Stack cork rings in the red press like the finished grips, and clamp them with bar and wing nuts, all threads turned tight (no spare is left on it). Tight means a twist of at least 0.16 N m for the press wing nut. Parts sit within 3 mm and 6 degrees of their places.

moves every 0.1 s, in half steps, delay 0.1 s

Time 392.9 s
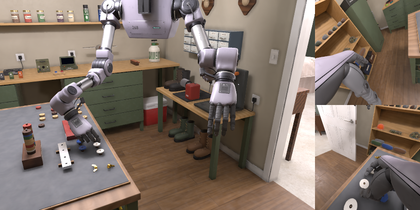C521 R429634482531590529562505421022t515521624i523572626m505543574r489540566l473537559e426563555 L548582422500600500530500595096t515512623i526395624m505394625r484394622l460398603e565560521

R502522498t500503500i500495500
R500514498t500505500i500494500
Ri500494500
R500502500t500504500i500495500
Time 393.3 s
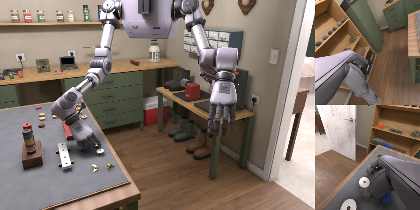C521 R429638482531591529562505421016t515524624i522567626m505543574r489540566l473537559e425562553 L548582422500600500530500595096t515512623i526395624m505394625r484394622l460398603e565560521

Rt500499500i500498499
R500500502500500498500t500504499i499495498
Rt500508498i499491497m500500497r500500497l500500498
Rt501512497i499489497
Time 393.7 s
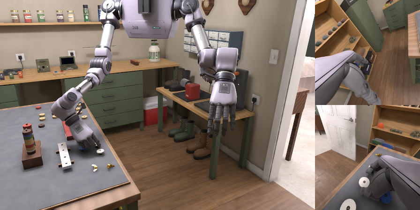C521 R429638482531590529562504421015t515524624i522565625m505543574r489540566l473537559e425562553 L548582422500600500530500595096t515512623i526395624m505394625r484394622l460398603e565560521

Rm500500497r500500497l500500497
R500496498m500500497r500500497
R500488500m500500497l500500498
R500470500m500500497r500500497l500500498
